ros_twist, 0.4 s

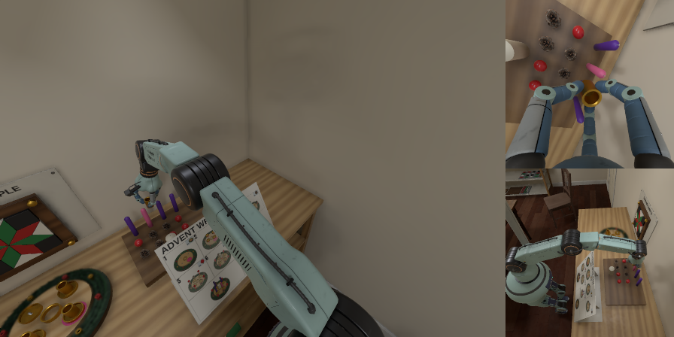R 727 58 197, 18 25 -95, 98 -12 16, 23, tips 0 -19 146, 16 9 146, -19 10 147. Base. Camera 30 147 782, 56 -57 -60, -71 -70 0

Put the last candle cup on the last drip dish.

twist: {linear: {x: 0.000, y: 0.001, z: 0.002}, angular: {x: 0.00, y: 0.00, z: 0.00}}
gripper: {position: 0.008}
thumb: {thumb_x: 0.000, thumb_y: 0.000, thumb_z: 0.000}
index: {index_x: 0.000, index_y: 0.000, index_z: 0.000}
middle: {middle_x: 0.000, middle_y: 0.000, middle_z: 0.000}
cmd_vel: {linear: {x: 0.000, y: 0.122}, angular: {z: -0.003}}
